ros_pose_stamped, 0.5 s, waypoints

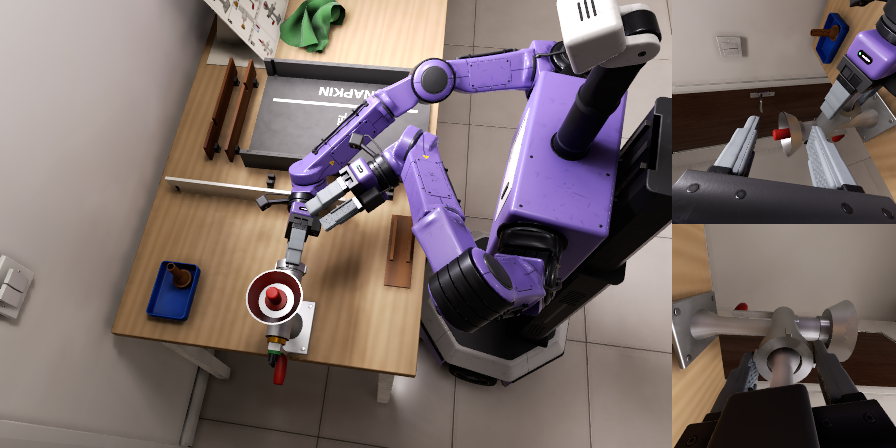R 506 318 140, -17 98 0, -25 -4 97, 63. L 451 254 279, 66 70 -28, -33 -7 -94, 55. Base. Camera 237 639 1156, 19 -39 -90, -95 -32 -6
right_pose: {position: {x: 0.5064, y: 0.3182, z: 0.1401}, orientation: {x: -0.150, y: 0.691, z: 0.706, w: 0.028}}
right_gripper: {position: 0.0632}
left_pose: {position: {x: 0.4515, y: 0.2537, z: 0.2790}, orientation: {x: -0.711, y: 0.367, z: -0.164, w: 0.577}}
left_gripper: {position: 0.0546}
base: {forward: 0.0000, left: 0.0000, turn_left: 0.000}

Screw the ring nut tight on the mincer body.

right_pose: {position: {x: 0.5057, y: 0.3179, z: 0.1399}, orientation: {x: -0.472, y: 0.527, z: 0.601, w: 0.373}}
right_gripper: {position: 0.0752}
left_pose: {position: {x: 0.4512, y: 0.2537, z: 0.2791}, orientation: {x: -0.711, y: 0.367, z: -0.164, w: 0.577}}
